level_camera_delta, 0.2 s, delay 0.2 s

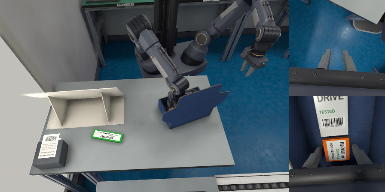R 134 874 529, 0 100 0, 34 0 -94, 76. L 497 715 664, 0 100 0, -34 0 94, 30. Base. Camera 891, -3 81 59, 100 4 0

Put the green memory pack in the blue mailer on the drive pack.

R494423506499501501500 B500500500
